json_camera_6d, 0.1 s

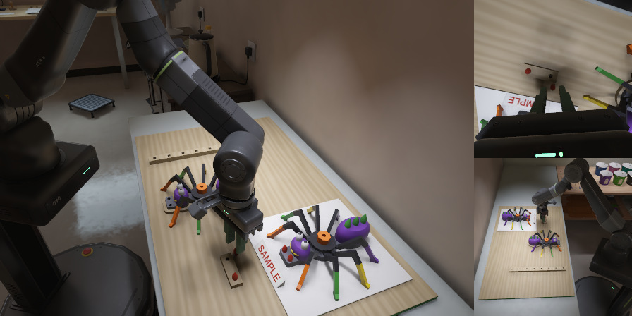R -4 185 676, -3 82 58, -63 -46 62, 25. Base. Camera 1399, 2 -82 -57
{"arm": {"position": [-0.004, 0.185, 0.676], "rotation": [-0.776, 0.348, -0.526, -0.630, -0.462, 0.624], "gripper": 0.025}, "base": [0.000, 0.000, 0.000]}

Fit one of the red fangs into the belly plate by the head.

{"arm": {"position": [-0.003, 0.199, 0.686], "rotation": [-0.776, 0.349, -0.525, -0.630, -0.462, 0.624], "gripper": 0.025}, "base": [0.000, 0.000, 0.000]}
